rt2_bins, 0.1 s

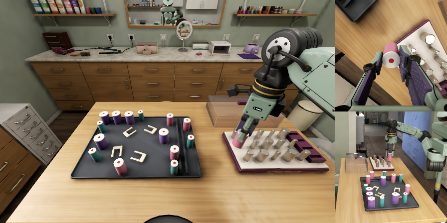R 523 -232 164, 0 1 -100, 80 -60 0, 30. Base. Camera 242 1 474, 78 1 -63, 1 -100 0

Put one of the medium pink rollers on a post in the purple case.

0 126 117 126 128 128 129 211 128 128 128
